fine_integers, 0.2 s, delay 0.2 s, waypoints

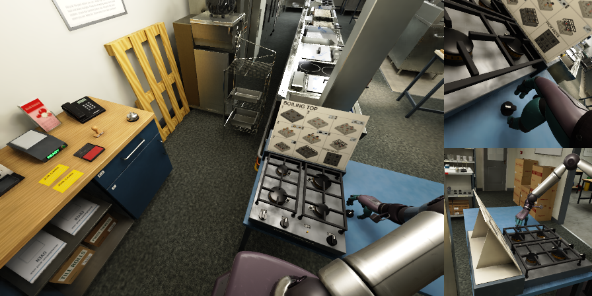R 552 -313 58, 0 0 -100, 87 49 0, 50, tips 15 14 124, 24 79 126, 6 79 125, -10 40 66, -22 39 59. Base. Camera 16 179 886, 62 23 -75, 35 -94 0
55159,-31308,5841,15789,27152,54,5044,1464,1375,12429,2375,7935,12557,577,7903,12504,-963,4044,6579,-2152,3931,5936,0,0,0

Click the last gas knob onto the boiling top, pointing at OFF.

55257,-31292,2933,15791,27159,56,5061,1376,1323,12437,2351,7960,12553,573,7906,12501,-961,3970,6516,-2118,3916,5883,-9,73,0
